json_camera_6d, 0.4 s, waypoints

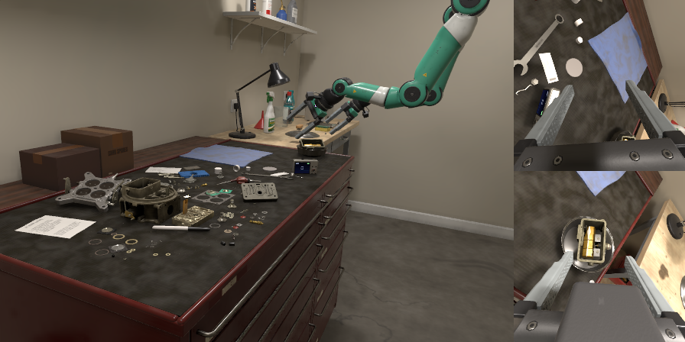R 344 -210 1836, -70 57 44, -9 -67 73, 80. L 145 -172 1517, -65 52 55, -32 -85 42, 80. Base. Camera 406, 4 -96 -26
{"right": {"position": [0.344, -0.210, 1.836], "rotation": [-0.712, -0.470, -0.522, -0.091, -0.675, 0.732], "gripper": 0.080}, "left": {"position": [0.145, -0.172, 1.517], "rotation": [-0.685, -0.097, -0.722, -0.320, -0.850, 0.418], "gripper": 0.080}, "base": [0.000, 0.000, 0.000]}

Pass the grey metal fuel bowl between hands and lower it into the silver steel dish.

{"right": {"position": [0.347, -0.215, 1.832], "rotation": [-0.708, -0.474, -0.523, -0.087, -0.678, 0.730], "gripper": 0.080}, "left": {"position": [0.145, -0.172, 1.517], "rotation": [-0.685, -0.097, -0.722, -0.320, -0.850, 0.418], "gripper": 0.080}, "base": [0.000, 0.000, 0.000]}
